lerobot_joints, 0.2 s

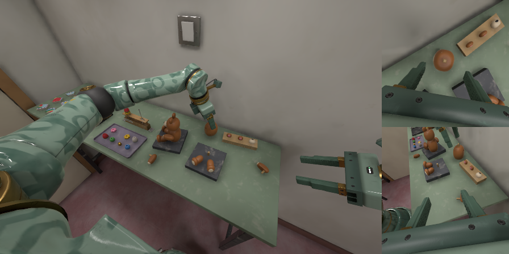R joints 34 36 -9 118 -124 104 -70, 465 -158 157, 16 81 -57, 98 -18 1, 64. L joints 85 38 -74 91 -132 91 -21, 601 161 100, 25 -24 -94, -69 -72 0, 80. Torso joints 258. Base. Head 26 45. Camera 173 36 495, 64 31 -71, 44 -90 0
{"right_j1.pos": 34.0, "right_j2.pos": 36.5, "right_j3.pos": -8.6, "right_j4.pos": 118.3, "right_j5.pos": -124.3, "right_j6.pos": 104.1, "right_j7.pos": -70.1, "right_grip.pos": 58, "left_j1.pos": 85.2, "left_j2.pos": 38.1, "left_j3.pos": -73.9, "left_j4.pos": 90.8, "left_j5.pos": -131.8, "left_j6.pos": 91.0, "left_j7.pos": -20.6, "left_grip.pos": 73, "t1.pos": 257.7, "forward.pos": 0.0, "left.pos": 0.0, "turn_left.pos": 0.0, "pan.pos": 26.0, "tilt.pos": 44.9}

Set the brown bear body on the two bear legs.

{"right_j1.pos": 34.0, "right_j2.pos": 36.5, "right_j3.pos": -8.6, "right_j4.pos": 118.3, "right_j5.pos": -124.3, "right_j6.pos": 104.1, "right_j7.pos": -70.1, "right_grip.pos": 58, "left_j1.pos": 83.4, "left_j2.pos": 35.6, "left_j3.pos": -74.4, "left_j4.pos": 86.9, "left_j5.pos": -132.3, "left_j6.pos": 88.3, "left_j7.pos": -21.2, "left_grip.pos": 73, "t1.pos": 257.6, "forward.pos": 0.0, "left.pos": 0.1, "turn_left.pos": 0.0, "pan.pos": 25.9, "tilt.pos": 44.9}
